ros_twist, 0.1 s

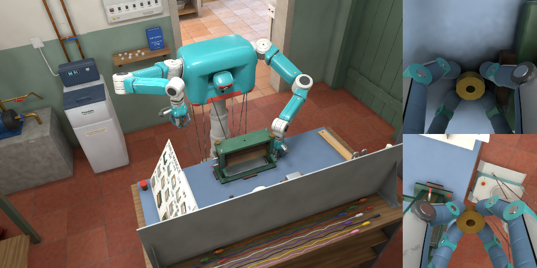R 397 -329 351, -1 -1 -100, -88 48 0, 20, tips 0 -16 123, 17 0 123, 0 18 123, -17 0 123. L 486 164 25, 1 0 -100, 71 -70 1, 31, tips 0 22 123, 22 0 123, 0 -22 123, -22 0 123. Base. Camera 1503 -507 1292, -72 18 -67, 31 95 -8

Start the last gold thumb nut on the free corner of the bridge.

right_twist: {linear: {x: 0.000, y: 0.000, z: 0.000}, angular: {x: 0.00, y: 0.00, z: 0.00}}
right_gripper: {position: 0.005}
right_thumb: {thumb_x: 0.000, thumb_y: 0.000, thumb_z: 0.000}
right_index: {index_x: 0.000, index_y: 0.000, index_z: 0.000}
right_middle: {middle_x: 0.000, middle_y: 0.000, middle_z: 0.000}
right_ring: {ring_x: 0.000, ring_y: 0.000, ring_z: 0.000}
left_twist: {linear: {x: 0.000, y: 0.000, z: 0.000}, angular: {x: 0.00, y: 0.00, z: 0.00}}
left_gripper: {position: 0.022}
left_thumb: {thumb_x: 0.000, thumb_y: 0.000, thumb_z: 0.000}
left_index: {index_x: 0.000, index_y: 0.000, index_z: 0.000}
left_middle: {middle_x: 0.000, middle_y: 0.000, middle_z: 0.000}
left_ring: {ring_x: 0.000, ring_y: 0.000, ring_z: 0.000}
cmd_vel: {linear: {x: 0.000, y: 0.000}, angular: {z: 0.00}}
